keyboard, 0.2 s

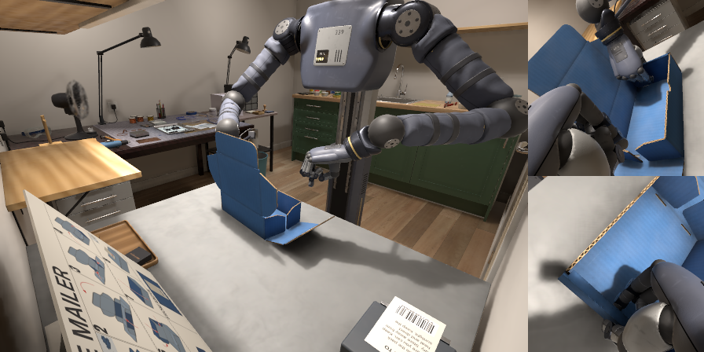R -88 403 799, -30 92 27, 68 40 -61, 0, tips 17 39 122, 16 60 124, 7 45 63, -10 43 56, -22 42 51. L 129 288 639, -26 96 11, 89 29 -36, 0, tips 22 -45 80, 17 -47 124, 6 -43 74, -10 -40 66, -22 -39 60. Base. Camera 440, 0 39 92, 100 0 0

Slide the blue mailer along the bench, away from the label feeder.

R> a17 w24 q1 L> d5 r4 s6 k1 e4 l1
